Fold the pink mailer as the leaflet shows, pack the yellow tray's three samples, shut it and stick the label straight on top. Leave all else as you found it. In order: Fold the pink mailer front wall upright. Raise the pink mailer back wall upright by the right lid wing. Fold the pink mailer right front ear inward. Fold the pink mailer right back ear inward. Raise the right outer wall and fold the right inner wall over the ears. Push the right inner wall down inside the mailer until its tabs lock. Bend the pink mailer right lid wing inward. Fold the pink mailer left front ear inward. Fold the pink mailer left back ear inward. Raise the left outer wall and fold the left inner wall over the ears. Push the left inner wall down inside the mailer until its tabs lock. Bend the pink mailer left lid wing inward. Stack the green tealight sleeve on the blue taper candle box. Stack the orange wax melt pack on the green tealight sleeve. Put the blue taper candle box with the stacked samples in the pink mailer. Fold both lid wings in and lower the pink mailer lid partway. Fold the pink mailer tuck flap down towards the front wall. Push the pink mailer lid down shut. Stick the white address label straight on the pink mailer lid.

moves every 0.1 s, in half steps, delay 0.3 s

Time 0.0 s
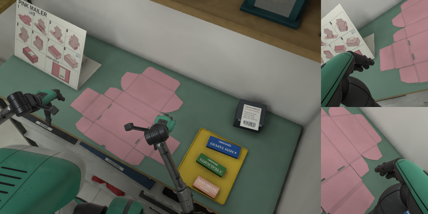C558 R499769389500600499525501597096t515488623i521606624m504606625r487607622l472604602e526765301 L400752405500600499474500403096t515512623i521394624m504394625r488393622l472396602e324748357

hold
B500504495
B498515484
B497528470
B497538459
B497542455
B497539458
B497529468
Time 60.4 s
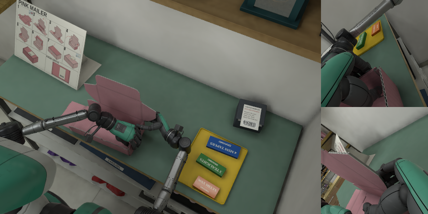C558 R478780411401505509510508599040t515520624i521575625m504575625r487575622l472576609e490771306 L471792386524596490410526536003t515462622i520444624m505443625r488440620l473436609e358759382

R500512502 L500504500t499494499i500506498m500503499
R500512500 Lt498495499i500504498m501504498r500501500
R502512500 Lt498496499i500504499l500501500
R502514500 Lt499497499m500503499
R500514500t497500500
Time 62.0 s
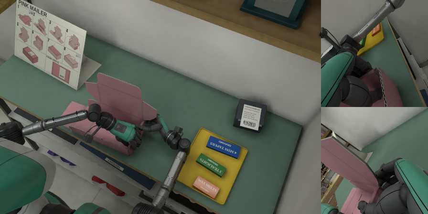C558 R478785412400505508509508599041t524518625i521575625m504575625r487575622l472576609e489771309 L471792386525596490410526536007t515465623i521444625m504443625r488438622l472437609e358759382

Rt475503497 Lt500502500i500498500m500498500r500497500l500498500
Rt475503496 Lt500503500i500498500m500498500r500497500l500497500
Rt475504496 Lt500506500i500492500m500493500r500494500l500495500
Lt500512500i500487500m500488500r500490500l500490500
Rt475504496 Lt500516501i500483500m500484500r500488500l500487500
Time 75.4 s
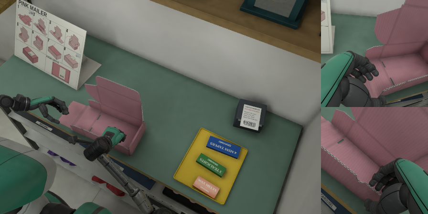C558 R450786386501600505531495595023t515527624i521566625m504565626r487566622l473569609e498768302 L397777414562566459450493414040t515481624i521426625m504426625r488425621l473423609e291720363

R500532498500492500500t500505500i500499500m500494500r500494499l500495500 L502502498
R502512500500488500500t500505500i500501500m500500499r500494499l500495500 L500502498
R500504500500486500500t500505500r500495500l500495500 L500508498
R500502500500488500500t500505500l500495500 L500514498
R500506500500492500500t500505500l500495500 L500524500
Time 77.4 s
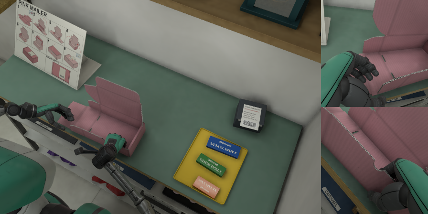C558 R450799386501600507517493598000t516543623i521558625m505554624r487552622l472555609e501767295 L402788412562566459450493414040t515481624i521426625m504426625r488425621l473423609e294731364

L537502545
L544502537500502502500
L554502524498504502500
L559502511498506502500
L557502492498508502500t500497500
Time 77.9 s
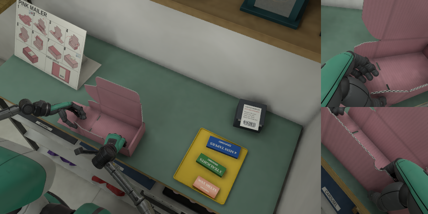C558 R450799386501600507517493598000t516543623i521558624m505554624r487552622l472555609e501767295 L415790418562566458449493414042t515482624i521426625m504426625r488425621l473423609e306746370

L553502478496508502500t500496500
L542502467496508504500
L533502461498508504500t502498500
L523502456498508502500e504498504
L513500461498506500500
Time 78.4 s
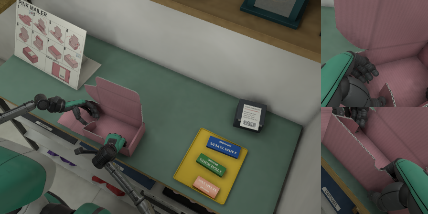C558 R450799386500600507517493598000t516543623i521558624m505554624r487552622l472555609e501767295 L428791417558566452444490418040t514481624i521426625m504426625r488425621l473423609e315752374

L487490494500498500500
L462482530502492498500t502502501
L442480552504488496500t501504501
L431486558504488496500
L426494562504488496500
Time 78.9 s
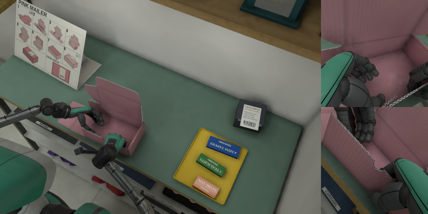C558 R450799386500600507517493598000t516543623i521558625m505554624r487552622l472555609e501767295 L431789410555566449441488420036t515477624i521426625m504426625r488425621l473423609e314750374

L430502566502490498500t499501500
L451508579500494498500
L476510590500496500500
L498514584
L510514568
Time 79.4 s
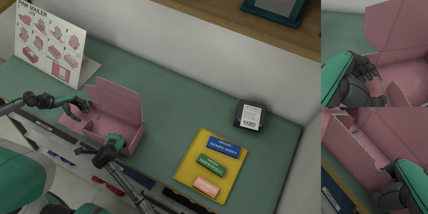C558 R450799386500600507517493598000t516543623i521558625m505554624r487552622l472555609e501767295 L415787424561567457448493415040t516481625i521426625m504426625r488425621l473423609e307745371

L527512529
L537508492
L532506467
L515504455
L498502449
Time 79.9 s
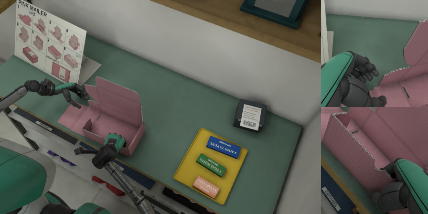C558 R450799386500600507517493598000t516543623i521558624m505554624r487552622l472555609e501767295 L414790441562566458449492414040t515481625i521426625m504426625r488425621l473423609e317751377

L492500447500498498500e456478479
L502502444502492498500i500501500
L516504446504486498500
L530504449504482498500i500503500
L541504456506478497500i500504500
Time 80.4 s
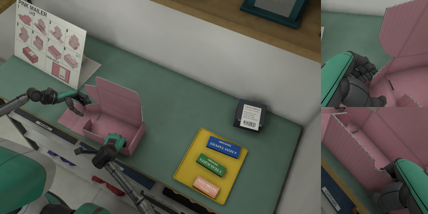C558 R450799386500600507517493598000t516543623i521558625m505554624r487552622l472555609e501767295 L417790430562567459451493413041t515481625i521424626m504426625r488425621l473423609e311749373

L552502466506476497500
L557502478506474497500i500503499
L553502494506476497500t500500499
L545504507506478497500
L543504515504480496500t501500499i500498500
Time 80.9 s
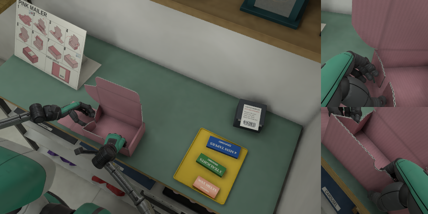C558 R450799386501600507517493598000t516543623i521558625m505554624r487552622l472555609e501767295 L425791417569567474466499406040t515481625i521426626m504426625r488425621l473423609e308751368

L536500518504484498500
L510486515500496500500i500497501
L484470512498508502500t500501501
L468462512496516502500m500498500
L467460510494520503500
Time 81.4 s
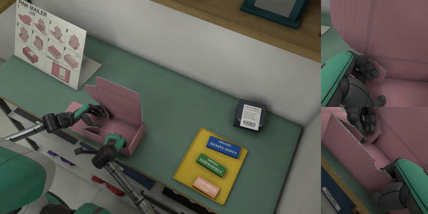C558 R450799386500600507517493598000t516543623i521558625m505554624r487552622l472555609e501767295 L437791419574566491484504401038t515480624i521427625m504427625r488425621l473423609e320766363

L467462510494520503500
L469464508496516502500i500499500
L481476506496510502500
L494490503
hold
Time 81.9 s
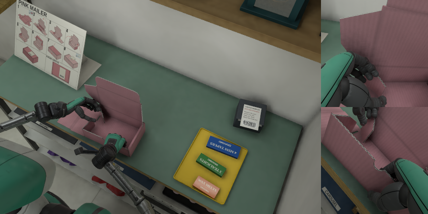C558 R450799386500600507517493598000t516543623i521558625m505554624r487552622l472555609e501767295 L430781420571567478470500405040t515481625i521426626m504425625r488425621l473423609e311751370

L500504504500500500500
hold
L500502502
hold
L495500506t500502500i500497500m500498500r500498500l500498500
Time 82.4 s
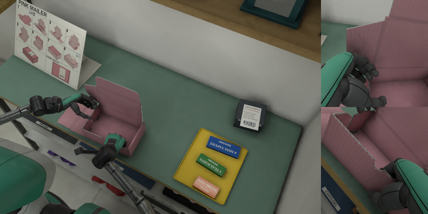C558 R450799386500600507517493598000t516543623i521558625m505554624r487552622l472555609e501767295 L428779421570567475467499405041t515481625i521426625m504425625r488425621l473423609e310750371

L465498524t500508500i500492500m500492500r500492500l500494500
L431496542t500513500i500487500m500487500r500487500l500487499
L411500554500502496500t500516500i500484500m500484500r500484500l500485498
L413504558503506490500t500512500i500488500m500488500r500488500l500489498
L416514563506508485500e478494479
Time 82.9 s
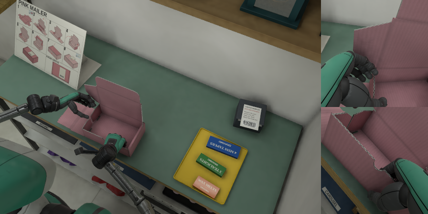C558 R450799386500600507517493598000t516543623i521558625m505554624r487552622l472555609e501767295 L421778425570567475467499405056t515489625i521418626m504418625r488417621l473415609e306745370

L422520564506508481500e497534473
R500506500496498500500 L422524566506510479500e517562474
R502492500 L422524566509510477500e534570482
R505476507499496506500 L427528558509510475500e545566493
R509462513503494512500 L438534547507510477500
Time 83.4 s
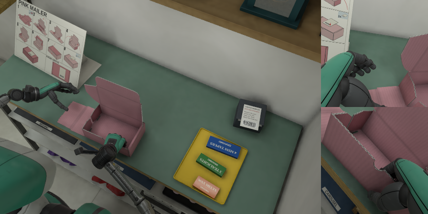C558 R450799386500600507517493598000t516544623i521558625m505554624r487552622l472555609e501767295 L399781441577558473462508408080t515501625i521406626m504406625r488405621l473406608e302746365

R514460518506492515500 L463544528506508481500
R514462520508492517500 L487552511506508485500
R509474513t504527485m500491496r501498499 L498540502505504491500
hold
L500502500500500500500
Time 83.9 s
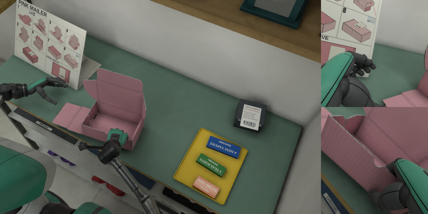C558 R452791390490599510512491599000t516545622i521558625m505555624r487553622l472555609e504764294 L386790451585544470457522412080t515501625i521406626m504406625r488405621l473406608e315760366

Rr500497498
hold
L500500498
L508504483500494500500
L518508466500486500500
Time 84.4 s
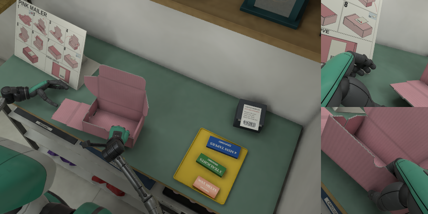C558 R453790390488599510512491599000t516545622i521558625m505555624r488552621l472555609e505764294 L386793451585542470457524413080t515501625i521406626m504406625r488405621l473406608e317761366

R500500498 L533508461
R500504498500502498500 L548502471
R500520500497504492500 L552498488500502500500
R498534502494508485500 L547496497500504500500
R498538504494510483500 L537494508500508500500
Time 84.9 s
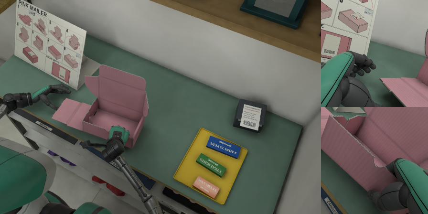C558 R453790390488599510512491599000t516545622i521558625m505555624r487552621l472555609e505764294 L391794445587543475463523410080t515501625i521406626m504406625r488405621l473406608e313763360

R494534501496508485500 L531492512500510500500
R498528500495504491500 L519492510
R498522500 L507496505500502500500e503494510
R500518498
R500522498t503529484r500499500 Lt502500499
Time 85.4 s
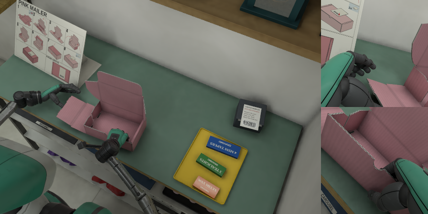C558 R453798391501600506518494598000t516544623i521558625m505554624r488552621l472555609e500767298 L402792446585543470457523413080t514501625i521406626m504406625r488405621l473406608e319765364

hold
R500522498t504530484m500494497r501498499
hold
hold
Lt501502500
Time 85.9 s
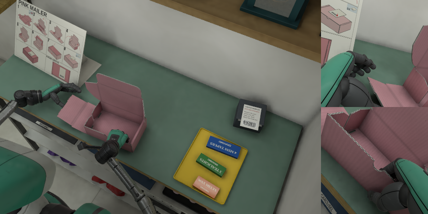C558 R453799391500600507518493598000t516543623i521557624m505554624r488551621l472555609e500767297 L402792446585543470457524413079t515500624i521406626m504406625r488405621l473406608e319764365

hold
L500502504
L499504506
Lt501501501
hold
L502500502
Lt501499500
R500524498 L506496503494502499500t500498500
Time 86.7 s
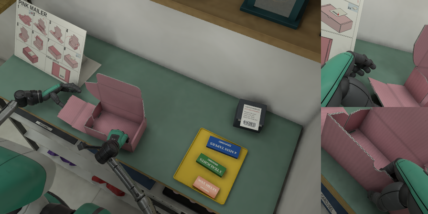C558 R453799391500600508518493598000t516543623i521557624m504554624r488551620l472555609e500767297 L402793446585543470457524413082t515503625i521406626m504406625r488405621l473406607e319764365

L518488502480506500500
R498526496 L528482501468510498500t500498500
R498528496 L530482501464512496500
R498530496 L532482500464512496500t501497500
L536480498466512498500
L543480497466512500500t502496501
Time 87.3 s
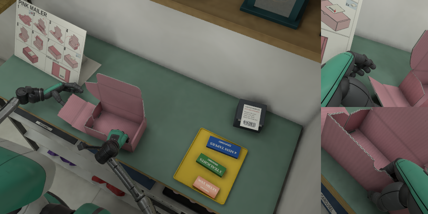C558 R453799391501600508518492598000t516543623i521557624m504554624r488551620l472555609e500767297 L405790446584538461454513412081t515502624i521406626m504406625r488405621l473406607e321762368

L551478498464512500500t502495501
L555476496466512500500
L555476494470512501500
L553478494478512497500t502497500
L549478492491510491500
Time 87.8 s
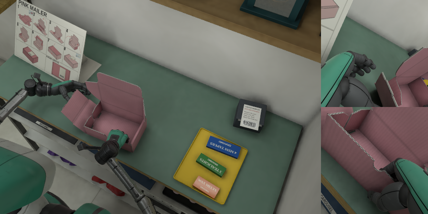C558 R453799391501600508518492598000t516543623i521557624m504554624r488551620l472555609e500767297 L416783443578518441443484420080t515501624i521406626m504406625r488405621l473406607e331758378

L546478489499508488500
L544480489504508486500
L544484489506506487500t502500501e526502505
L542494489503504490500
L535506490
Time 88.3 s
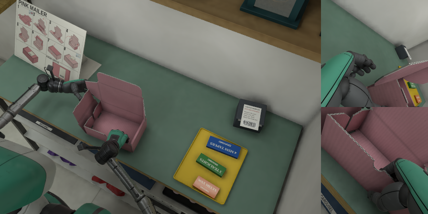C558 R453799391501600508518492598000t516543623i521557624m504554624r488551620l472555609e500767297 L428776440572506431434479428078t515499624i521406626m504406625r488405621l473406607e341758382

L531512492500500500500t501500500
L525520493t501501500
L519528494
L512532499502498500500t498500500
L506532501504498496500t494499499
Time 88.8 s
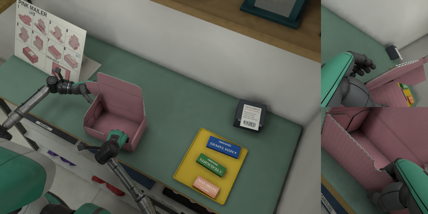C558 R453799391501600508518492598000t516543623i521557624m504554624r488551620l472555609e500767297 L437775437571504429431485430079t517500625i521406626m504406625r488405621l473406607e345759382

L500532502507496495500t491498499
L496530504509496495500t489498499
L496526504508496497500t488497500
Lt486497500
Lt485498500
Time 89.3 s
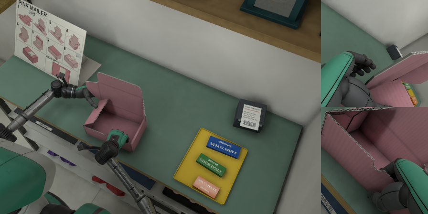C558 R453799391501600508518492598000t516543623i521557624m504554624r488551620l472555609e500767297 L439781436572504431431489428081t523502624i521406626m504406625r488405621l473406607e349761380

Lt486498499
Lt487498499
hold
hold
Lt489498499
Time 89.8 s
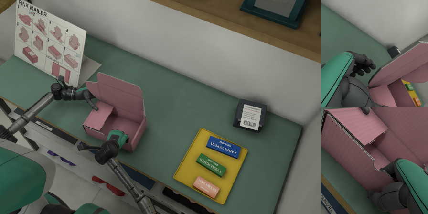C558 R453799391501600508518492598000t516543623i521557624m504554624r488551620l472555609e500768297 L439783436573505432432491427080t517501624i521406626m504406625r488405621l473406607e349762380

hold
Rt503522490i499489496m500496498 Lt489498499
R498526496t501507498i500497499m500499500r500499500 L499510506
R498522496t500499500i500501500m500501500r500501500l500501500
R500520496t500499500i500501500m500501500r500502500l500502500e504496502 L501510506502502498500
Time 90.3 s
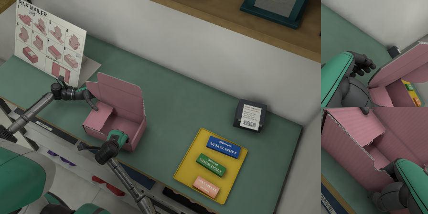C558 R453799391501600508518492598000t516543623i521557624m504554624r488551620l472555609e500768297 L439783436573505432432491427080t515501624i521406626m504406625r488405621l473406607e349762380

R498514496t500498499i500502500m500502500r500502500l500503500 L500510504
R500510496t500498499i500503500m500503500r500503500l500503500 Lt489495500
R500498498t500491501i500507501m500507501r500509500l500507500 Lt489494500
R500470498t500485501i500515501m500514501r500516501l499513500 Lt489493500
R500440500t500482501i500521501m500518501r500513501l500513500
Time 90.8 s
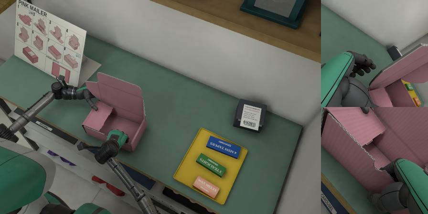C558 R452799390501600507518493598001t515541623i521559624m504556624r488553621l472558609e501767298 L439783436572505431432492428083t515503624i521406626m504406625r488405621l473406607e350761380

R500422500t500486501i500512501m500512501r500512500l500511500 Lt489492500
R498422500500498500500i500502500m500505500r499508500l501507500
R496430504500494500500i500495500 Lt489492500
R493442509502488502500t500499500 Lt489491500
R488458519502476502500
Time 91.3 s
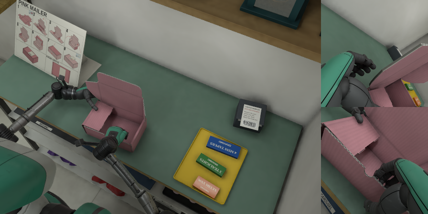C558 R452789390501600506518494598039t515523624i521579625m504574625r488570622l472573610e501765301 L439783436572505431432491428082t515503624i521406626m504406625r488405621l473406607e350761380

R485470524504468502500
R483480526506464503500
R481484526506464503500e511484509 Lt489491499
R479486526506464503500 Lt489490499
R477492526506464505500
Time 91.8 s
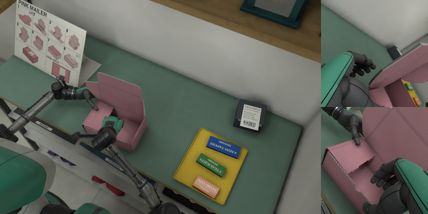C558 R450774393499600508502492600040t515520625i521575625m504575625r487575622l473576610e502761307 L439783436572505431432491428081t515502624i521406626m504406625r488405621l473406607e350761380

R475496523506464505500
R471500523506464503500 Lt488491500
R469502523508464503500
R469506521506464503500
R471506521506464505500
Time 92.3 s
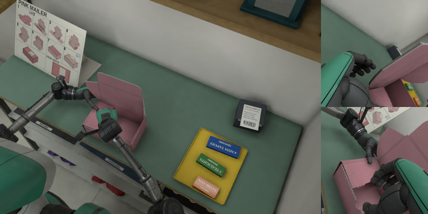C558 R443771399493599511470487594040t515520625i521575625m504575625r487575622l473576610e504758310 L439783436572505431432491428080t515501624i521406626m504406625r488405621l473406607e350761380

R471506521506464505500
R471506521506464503500
R469506521506464503500
R469504523506462503500
R469504523506464503500
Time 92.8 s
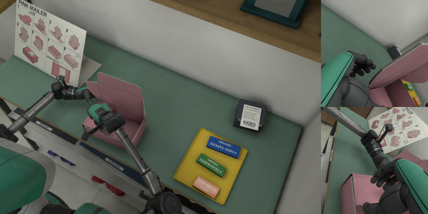C558 R435772404486598513441481578040t515520625i521575625m504575625r487575622l473576610e501757315 L439783436572505431432491428080t515501624i521406626m504406625r488405621l473406607e350761380

R471506521506464503500
R474510519506468503500
R482518514504478502500
R491528507502488502500
R498536504 Lt487491499
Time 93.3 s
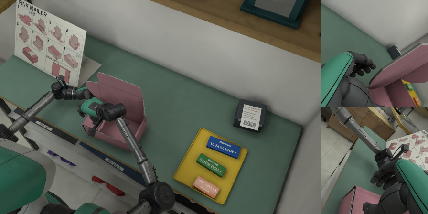C558 R426773410479597512417475551040t515520625i521575625m504575625r487575622l473576610e494755324 L439783436572505431432491428080t515501624i521406626m504406625r488405621l473406607e350761380

R502538504
R502540502
R502540502
R502542502
R504540502t500497500
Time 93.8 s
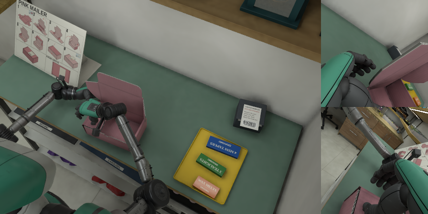C558 R424780411476596512414473544040t515520625i521575625m504575625r487575622l473576610e492758324 L439783436572505431432491428079t515500624i521406626m504406625r488405621l473406607e350761380

R504536500
R504534500t500496500 Lt487494499
R504536500t499495501 Lt487495499
R504534500t500495501
R504522502t500496501 Lt487496499
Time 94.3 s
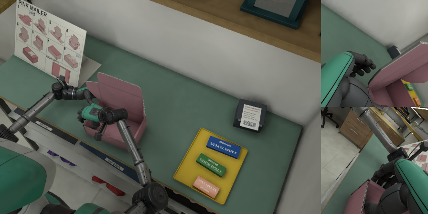C558 R424789411476596512414473544037t515522624i521575625m504575625r487575622l473576610e491760322 L440783436572505431432491427077t515498624i521406626m504406625r488405621l473406607e350762380

hold
L495510506t488496499
Lt488497499
hold
Rt500499500i500497500m500498500r500497500l500501500
R500506502t500500499i500495500m500496501r500495500 L495506506
